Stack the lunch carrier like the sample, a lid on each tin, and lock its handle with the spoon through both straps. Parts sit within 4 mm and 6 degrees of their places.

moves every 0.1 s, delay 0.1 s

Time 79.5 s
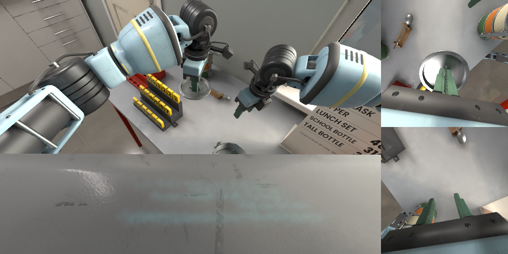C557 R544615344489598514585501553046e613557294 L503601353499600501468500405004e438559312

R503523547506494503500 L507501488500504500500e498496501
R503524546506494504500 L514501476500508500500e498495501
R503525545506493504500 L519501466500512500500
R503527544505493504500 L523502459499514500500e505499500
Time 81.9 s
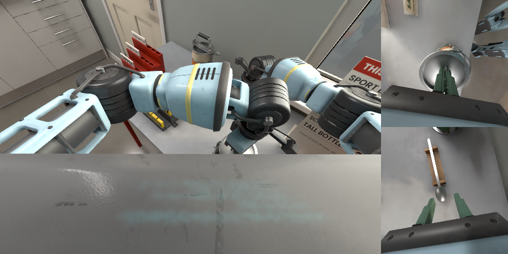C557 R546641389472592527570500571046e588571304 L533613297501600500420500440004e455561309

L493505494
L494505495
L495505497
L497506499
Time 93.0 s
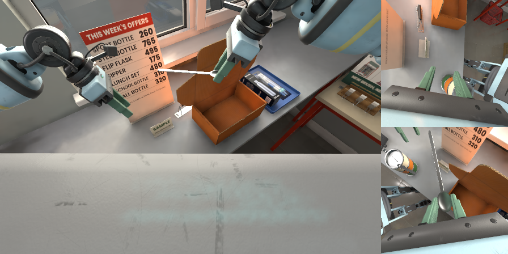C557 R515573339462592503510501599030e603542303 L452596325545589494539475412044e370561278

hold
hold
hold
L504505513500497499500
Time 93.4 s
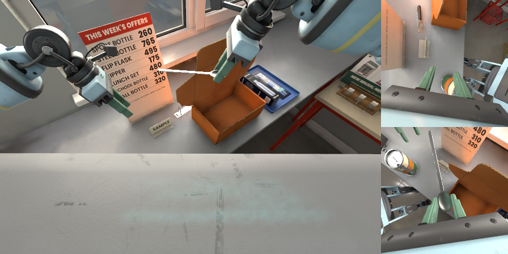C557 R515573339462593503510501599030e603542303 L452596325545589495539475412044e370561279

L509510527499494497500
L514514536498492496500
L516516540499491496500
L517517541500491496500
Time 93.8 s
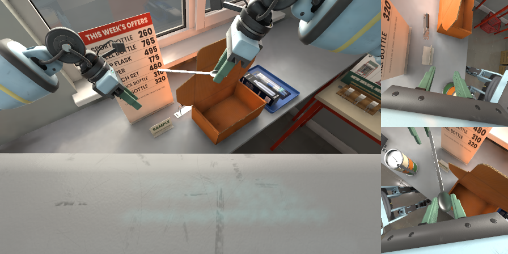C557 R515573339462593503510501599030e603542303 L458602340550587498547471417044e377566285

L518518540500491496500
L521520537499490495500
L524522535500490495500
L526523533500491496500
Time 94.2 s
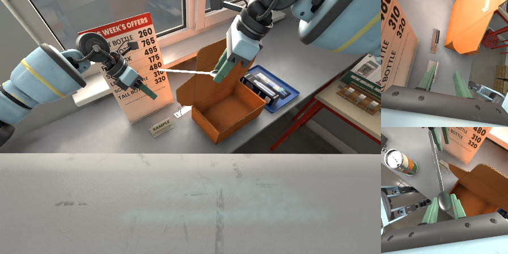C557 R515573339462593504510500599030e603542303 L467611356556583504556466425044e388571293

L528524530500493497500
L530526526501496498500
L530528522
L531530519
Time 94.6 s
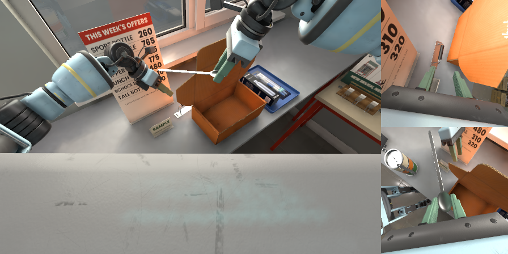C557 R515573339462593504510500599030e603542303 L480622368558581508560464428044e403576300

L531530517
L528527514
L522522510500499500500
L512513506
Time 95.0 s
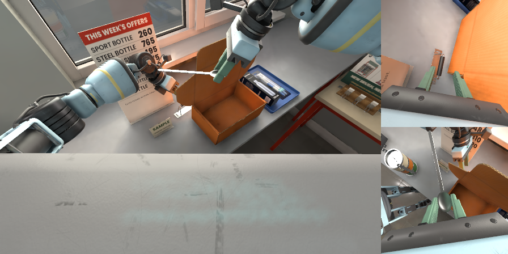C557 R515573339462593503510501599030e602542303 L492633374558581508560464429044e420579304

L504504502
hold
hold
L502509500
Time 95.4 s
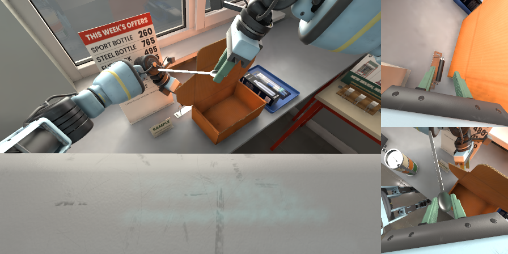C557 R515573339462593504510500599030e603542303 L493634374558581509560464429044e421579304

L505518501500501500500
L507521501
L506518501
L504515500
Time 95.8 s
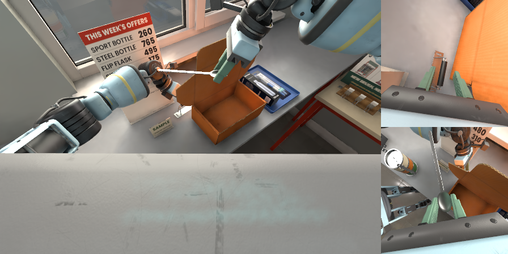C557 R515573339462593503510501599030e603542303 L495642375558581508560464428044e427581304

L502511500
hold
L501501500
L500500501500500500460
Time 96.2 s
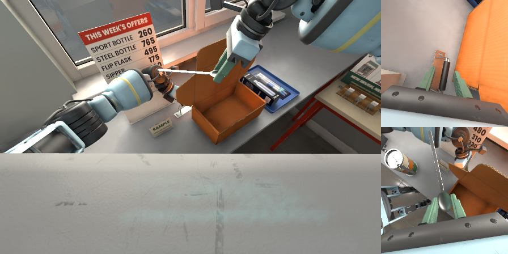C557 R515573339462593504510500599030e603542303 L496645375558581508560464428044e429582304

L500500500500500500460
L500500500500500500460
L500500500500500500472
L500500500
